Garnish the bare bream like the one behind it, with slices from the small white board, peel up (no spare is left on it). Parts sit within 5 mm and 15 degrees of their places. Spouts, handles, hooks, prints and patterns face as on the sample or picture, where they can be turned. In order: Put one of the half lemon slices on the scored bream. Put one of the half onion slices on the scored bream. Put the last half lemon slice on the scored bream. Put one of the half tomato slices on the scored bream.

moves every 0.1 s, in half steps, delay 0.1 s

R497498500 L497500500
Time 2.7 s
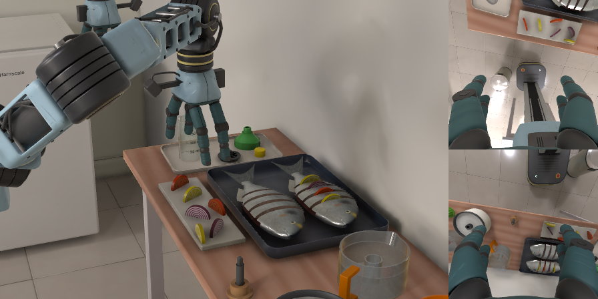C524 R488628545500600500449500586112t519434631i519566631m481566631r481434631e455576476 L437617627500600500551500414112t519566631i519434631m481434631r481566631e370576663

B503497500
B512489500
B524478500
B534468500
B541462500
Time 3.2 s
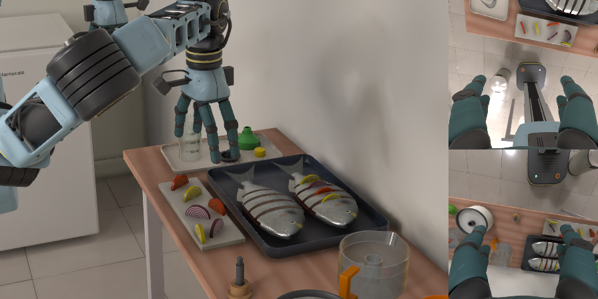C524 R498627543500600500449501586112t519434631i519566631m481566631r481434631e466576474 L446617626500600500551499414112t519566631i519434631m481434631r481566631e382576660

L510500495 B542460500
B540463500
R490496499 B532470500
B522479500
B510490500
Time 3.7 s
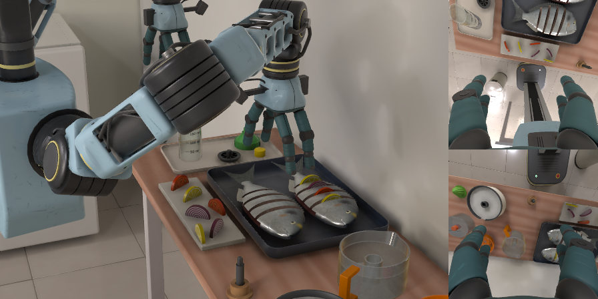C524 R525628537499600500449500586112t519434631i519566631m481566631r481434631e490576468 L474617619499600500551500414112t519566631i519434631m481434631r481566631e405576655

hold
hold
hold
hold
hold
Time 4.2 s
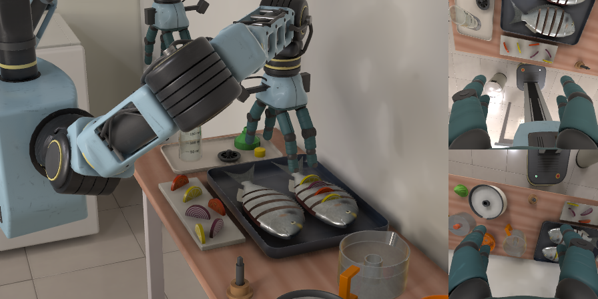C524 R524627537500600500449500586112t519434631i519566631m481566631r481434631e491576468 L472617620500600500551500414112t519566631i519434631m481434631r481566631e407576655

hold
hold
hold
hold
hold
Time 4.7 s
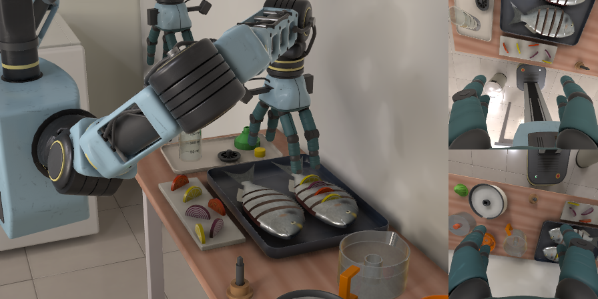C524 R524628537500600500449500586112t519434631i519566631m481566631r481434631e491576468 L473617619500600500551500414112t519566631i519434631m481434631r481566631e407576655

hold
L502504491500490500500t500489500i500511500m500511500r500489500
L504510483500480500500t500488500i500512500m500512500r500488500
L509532468500466500500t500489500i500511500m500511500r500489500
L514556459500458500500t500489499i500510499m500510499r500489499
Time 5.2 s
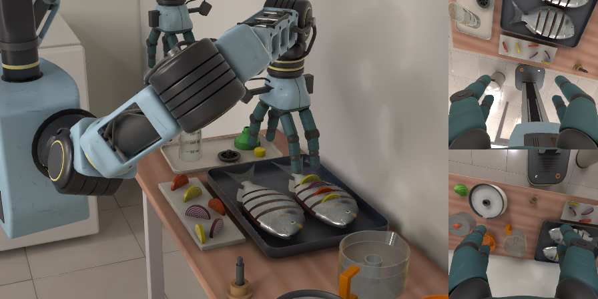C524 R524628537500600500449500586112t519434631i519566631m481566631r481434631e491576468 L474619617500600500558500419094t519555631i519445631m481445631r481555631e408575654

L517582452500452500500t500489500i500511500m500511500r500489500
L521596447500450500500t500488500i500511500m500511500r500489500
L521606444498450499500t500488500i500512500m500512500r500488500e544502479
L521608444500450497500t500488500i500511500m500511500r500488500
L519608443500450497500t500488500i500511500m500511500r500488500
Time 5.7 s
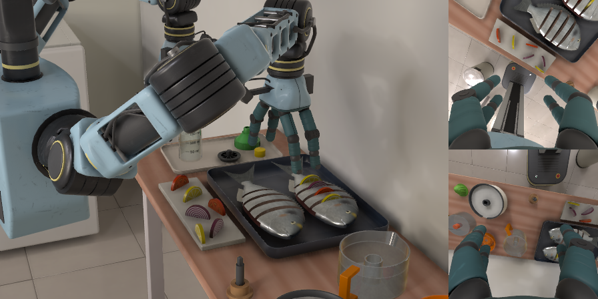C524 R524628537500600500449500586112t519434631i519566631m481566631r481434631e491576468 L479638607499600500582501443061t519537631i519460631m481460631r481540631e416575650

L519608443500450497500t500488500i500512500m500512500r500488500
L519608443498450499500t500488500i500512500m500512500r500488500
L522608443498450499500t500488500i500512500m500512500r500488500
L522606443498448499500t500490500i500513500m500513500r500487500
L522602443498448499500t500495500i500511500m500511500r500492500e568518445
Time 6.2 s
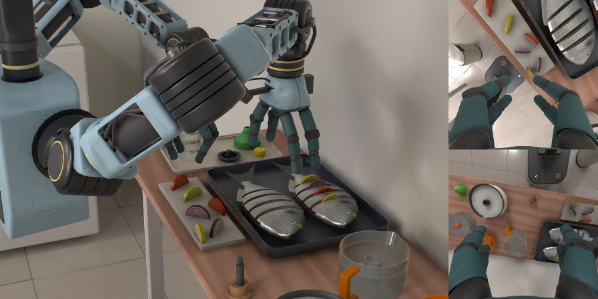C524 R524628537500600500449500586112t519434631i519566631m481566631r481434631e491576468 L483660595499600500597501476027t519519631i519476631m481476631r481523631e429578642

L521596444500448497500t500496500i500506500m500506500r500494500
L521590444500450497500t500497499i500504499m500504499r500496499
L518580447500450497500t500492497i500510496m500510496r500488496
L516572453498450499500t500499500i500502500m500502500r500498500
L512558463498456499500t500502501
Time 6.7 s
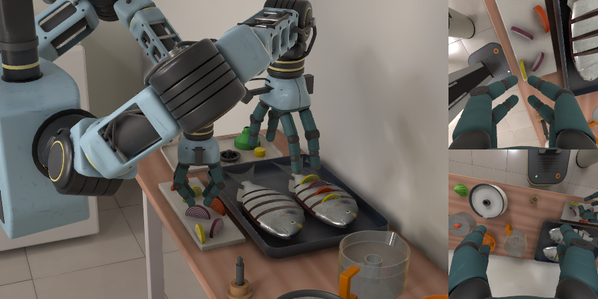C524 R524628536500600500449500586112t519434631i519566631m481566631r481434631e491576468 L488678584499600500599501511008t519512630i519487630m481487630r481512630e442583630

L509544474498464499500
L504528485500476497500
L501518493
L498508499
hold
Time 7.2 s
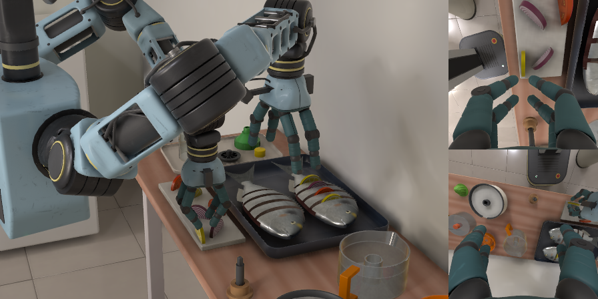C524 R524628536500600500449500586112t519434631i519566631m481566631r481434631e491576468 L489685580500600500596500528015t519516631i519485631m481485631r481515631e445585625

L497500500500500500500
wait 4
L496498502
L495498503
hold
L496498502
hold
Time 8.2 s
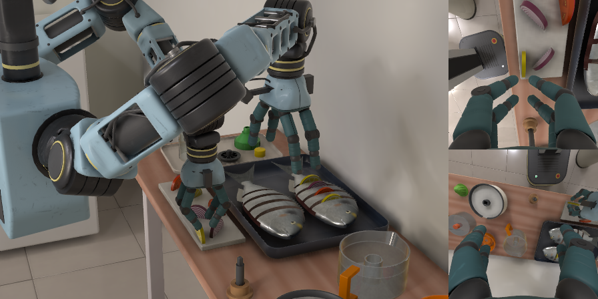C524 R524628536500600500449500586112t519434631i519566631m481566631r481434631e491576468 L489685581500600500596500528015t519516631i519485631m481485631r481515631e445585625

hold
L497520500
L499540502
L499548502
L499540502
hold
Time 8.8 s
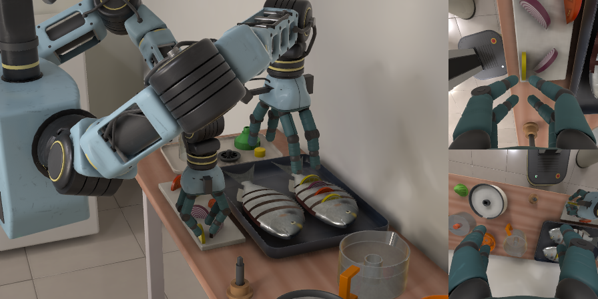C524 R524628536500600500449500586112t519434631i519566631m481566631r481434631e491576468 L489690581500600500596500528015t519516631i519485631m481485631r481515631e447589624

L497510500
hold
Lt500495500i500505500m500505500r500495500
L497500500
Lt500495500i500506500m500506500r500495500
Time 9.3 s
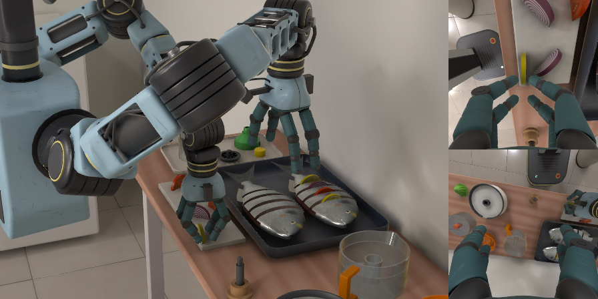C524 R524628536500600500449500586112t519434631i519566631m481566631r481434631e491576468 L489692581500600500596500528011t519514631i519486631m481486631r481514631e448589624

Lt500495500i500506500m500506500r500495500
Lt500495500i500506500m500505500r500495500
Lt500500499i500500499m500505500r500495500
Lt500497499i500505498m500503499r500497499
Lt500494497i500510495m500507496r500493496
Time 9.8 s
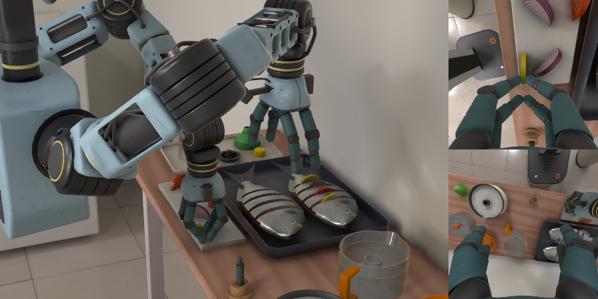C524 R524628536500600500449500586112t519434631i519566631m481566631r481434631e491576468 L489692581500600500596500528005t519510632i519490632m481493632r481507632e448589624

Li500511496m500507496
Lt500493497m500507496r500493496
hold
hold
L497480500
